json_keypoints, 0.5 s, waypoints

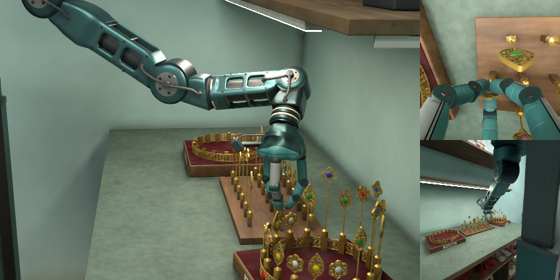R 562 -297 78, 0 -14 -99, 50 86 -12, 4, tips 0 -10 152, 7 4 153, -11 6 153. Base. Camera 305 -1393 534, 10 95 -28, 100 -10 1
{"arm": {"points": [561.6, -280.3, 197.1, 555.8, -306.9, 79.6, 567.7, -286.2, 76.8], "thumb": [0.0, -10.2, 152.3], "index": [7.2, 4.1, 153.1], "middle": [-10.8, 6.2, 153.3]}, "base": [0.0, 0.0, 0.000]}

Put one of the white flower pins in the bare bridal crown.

{"arm": {"points": [555.0, -279.6, 233.2, 549.1, -309.9, 116.8, 558.6, -292.6, 113.5], "thumb": [0.0, 3.8, 144.9], "index": [-9.0, -4.9, 141.2], "middle": [9.0, -5.2, 141.0]}, "base": [0.1, 0.0, 0.000]}
